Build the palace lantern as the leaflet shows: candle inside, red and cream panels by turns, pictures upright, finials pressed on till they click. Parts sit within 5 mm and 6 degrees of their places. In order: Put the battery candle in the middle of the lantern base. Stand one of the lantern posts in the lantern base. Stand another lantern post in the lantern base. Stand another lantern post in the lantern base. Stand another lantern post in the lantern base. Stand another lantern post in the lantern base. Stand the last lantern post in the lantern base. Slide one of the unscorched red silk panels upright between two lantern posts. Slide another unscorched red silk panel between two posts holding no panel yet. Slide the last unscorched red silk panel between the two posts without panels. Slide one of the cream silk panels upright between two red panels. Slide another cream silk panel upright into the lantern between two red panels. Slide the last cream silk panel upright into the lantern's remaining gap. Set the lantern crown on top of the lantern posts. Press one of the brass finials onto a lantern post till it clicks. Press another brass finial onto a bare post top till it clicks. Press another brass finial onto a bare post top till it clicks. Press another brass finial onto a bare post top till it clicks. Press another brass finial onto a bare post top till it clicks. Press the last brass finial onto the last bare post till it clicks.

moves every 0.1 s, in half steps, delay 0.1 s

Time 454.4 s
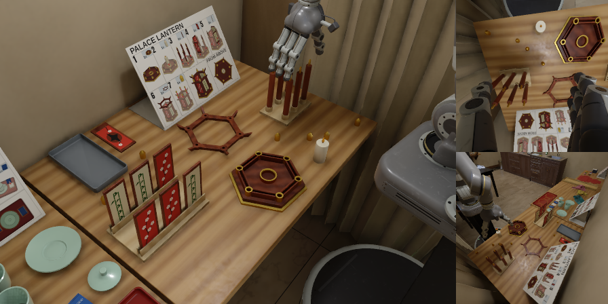C544 R558667526500600500425500433152t500408676i530590678m500590678r470590678e622558462

hold
B500500503
B501500513
B502500525
B503500537
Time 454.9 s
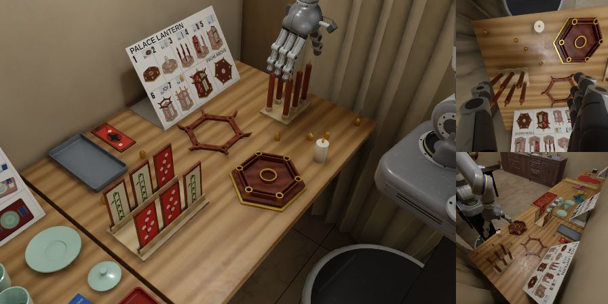C544 R553667521500600500429500430152t500408676i530590678m500590678r470590678e620558461

R499500498 B504500548
R499500498 B504500557
B505500564
R499500498 B505500570
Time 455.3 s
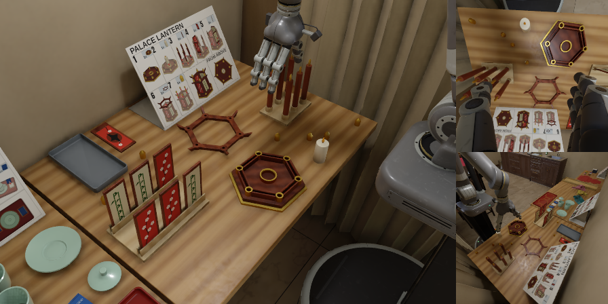C544 R538667506500600500441500420152t500408676i530590678m500590678r470590678e613558456

R499500498 B506500574
B506500576
B506500575
B505500572
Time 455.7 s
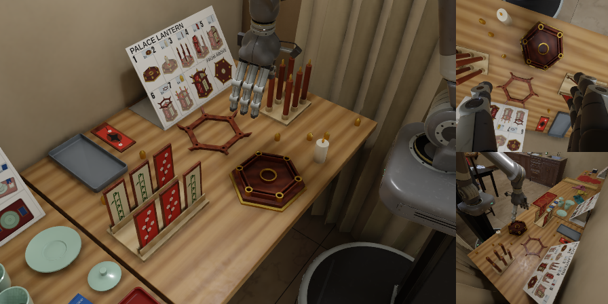C544 R521667479500600500461500408152t500408676i530590678m500590678r470590678e606558448

B505500566
B505500560
B504500551
B503500541
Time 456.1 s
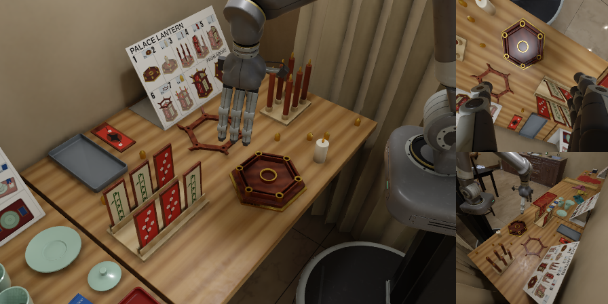C544 R512667455500600500479500402152t500408676i530590678m500590678r470590678e601558441

R500498502 B502500530
B501500518
R500500504
hold
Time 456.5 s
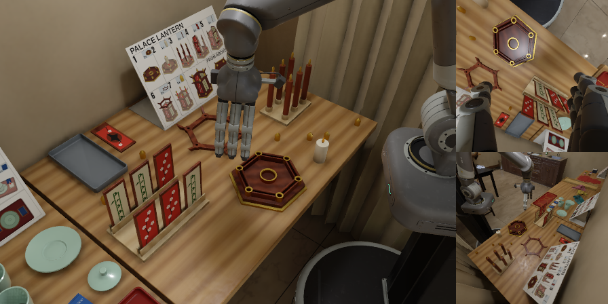C544 R510667447500600500485500401152t500408676i530590678m500590678r470590678e600558438

hold
hold
B500500500
Ri500504499r500504499
Ri500514494r500514494
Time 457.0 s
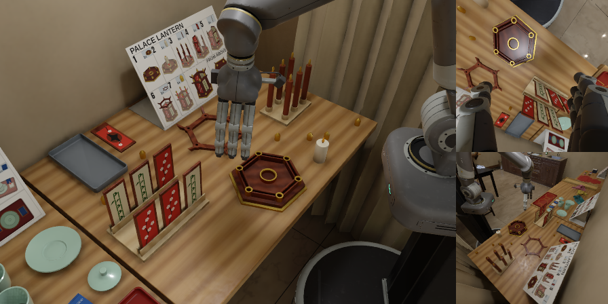C544 R510667448500600500485500401152t500408676i530591678m500590678r470591678e600558438

Ri500522488r500522488
Ri500521488r500522487
Ri500516489r500516489
Ri500513490r500513490
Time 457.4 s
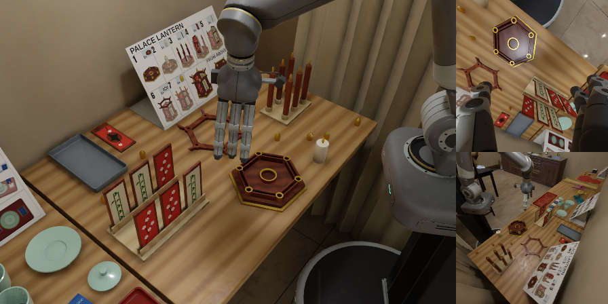C544 R510667448500600500485500401152t500407676i530616664m500590678r470617664e600558438

Ri500510492r500506495
Ri500507494r500510492
Rt500502500m500499500r500506494
R512496508t500510500m500490500
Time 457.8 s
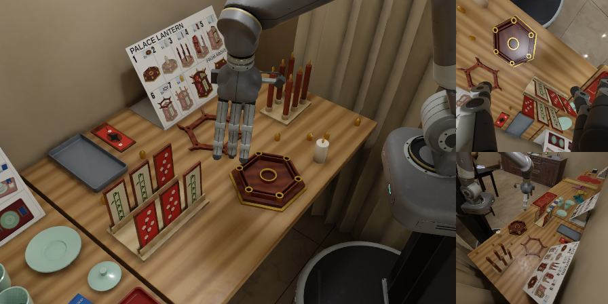C544 R510667448500600500485500401152t500408676i530624658m500590678r470623659e600558438

R530488520500502500500t500512500m500488500
R554486536500506500500t500511499m500489499r500503497
R576490550500506500500t500509499m500490499
R590492558500508500500t500507500m500489500
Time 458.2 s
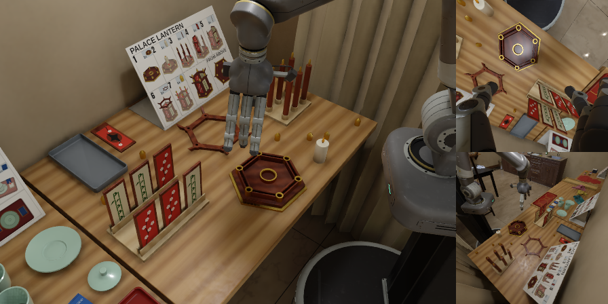C544 R521665455500600500482500402131t500421676i530624657m500575678r470620661e610555437

R596494562500510498500t500507500m500488500
R598498562500510498500t500507500m500488500
R596500564500512498500t500507500m500488500
R596504564500512498500t500507500m500488500
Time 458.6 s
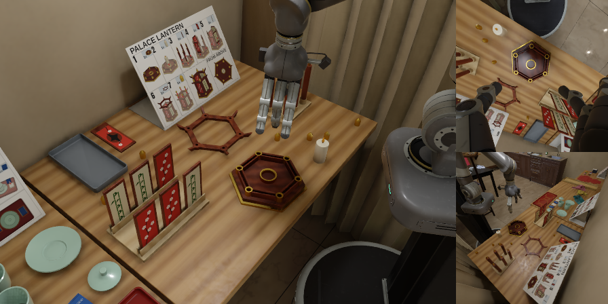C544 R545664470499600500472499404106t500430676i530624657m500559678r470620661e626553434

R598510564500512498500t500508499m500488500
R594524562502512498500t500509500m500488500
R590540558502512498500t500509500m500488500
R580558554500512498500t500509500m500488500
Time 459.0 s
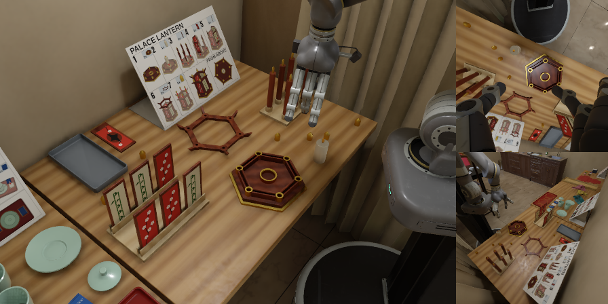C544 R564669482499600500465499406086t500437676i530624657m500547678r470620661e635553432

R570576548500512498500t500510500m500495500
R556592538502512498500t500510500m500495500
R544602528502510498500t500510500
R530604520502508498500t500511500
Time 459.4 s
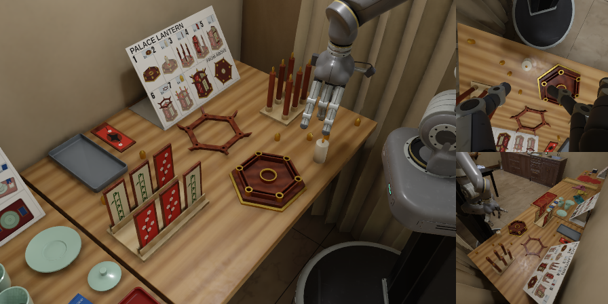C544 R577689491500600499457499410068t500448676i530624657m500540678r470620661e627553438

R518602512502508500500t500511500
R508584506502506500500t500504500i500499501m500492499r500504497
R504558502502504500500i500501500m500499500r500505496
R500532500t500503499m500497499r500504496
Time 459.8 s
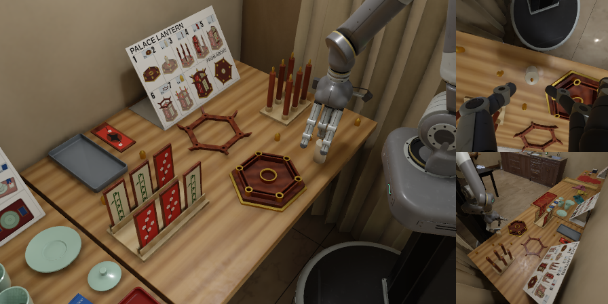C544 R580708492501600499452500412057t500456676i530625657m500535678r470623658e612556449

R500512500t500504500m500504501r500502498
Rr500502498
Rt500502500r500504496
Rm500501500
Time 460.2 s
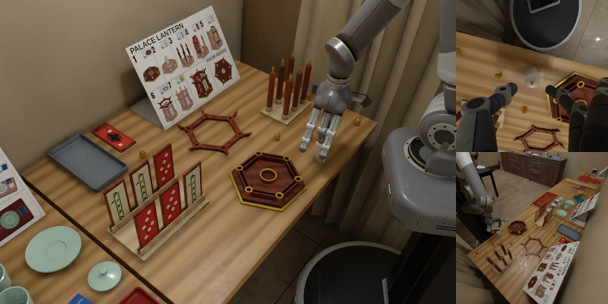C544 R580709493500600500453500412056t500459676i530624658m500538679r470622660e611556449

R498514500
R498532498r500503497
R498546500
R498554500r500503497
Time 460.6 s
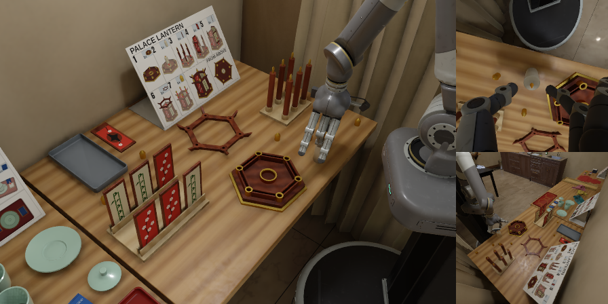C544 R579715493500600500452500412056t500459676i530624658m500538678r470621660e605559454

R498552498
R500542500t500502500i500501499m500498500
R500524500t500505500m500494500
hold
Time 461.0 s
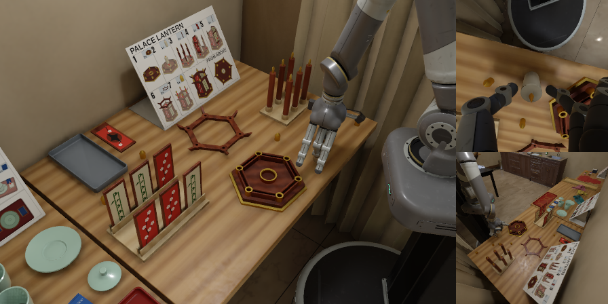C544 R579724492501600500452500412053t500461676i530623658m500537678r470621660e598563462

Rt500505500m500494500
Rt500505500m500494500
R500500500t500505500m500494500
Rt500505500m500494500
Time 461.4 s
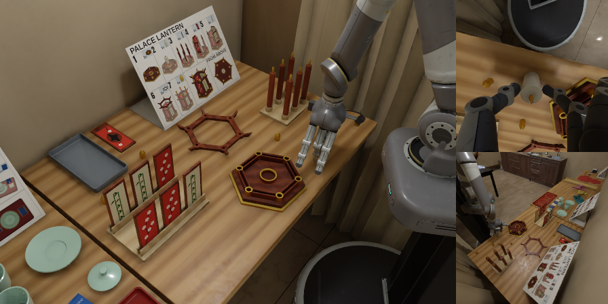C544 R579724492500600500453500412040t500466676i530623658m500529678r470621660e598563462

Rt500505500m500494500
Rt500501500m500498499
Rt500504499i500499500m500493498r500502498
Rt500507498i500496504m500488496r500498502
Rt500509497i500492506m500486495r500494505
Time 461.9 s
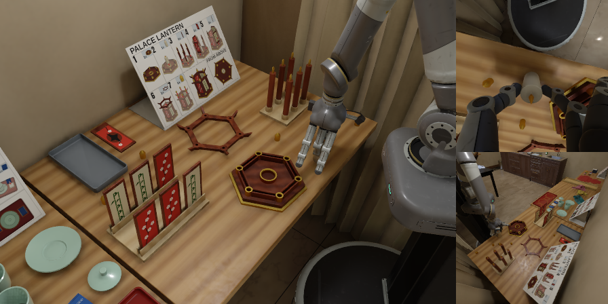C544 R579724492500600500453500412035t500468676i530619662m500527678r470619662e598563462

Rt500510497i500492506m500486495r500492506
R500492500i500492506m500486496r500492506
R500478500i500492505r500494504
R494460496i500492505r500494504
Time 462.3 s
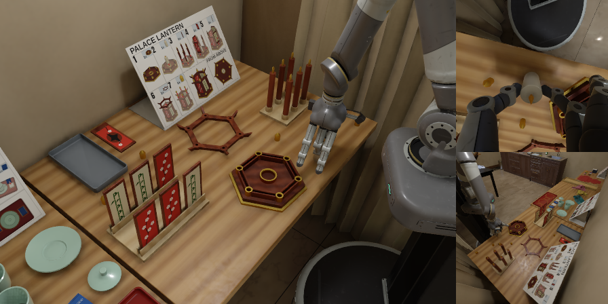C544 R579721492500600500453500412034t500469676i530609669m500527678r470610669e600562460

R486446490
R464444478i500493504r500495503
R436450464
R416466452i500494503r500497502
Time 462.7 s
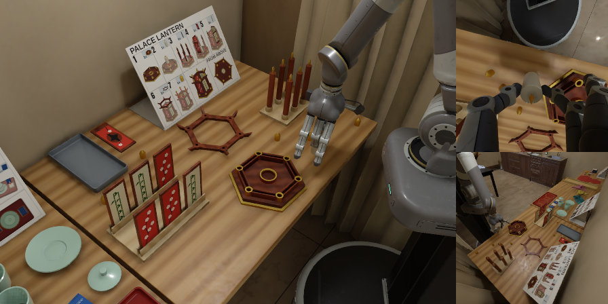C544 R571710488500600500452500412034t500469676i530602673m500527678r470605672e606557449

R408482444i500496502r500497502
R404494442
R402500444i500496502r500499500
R410504446
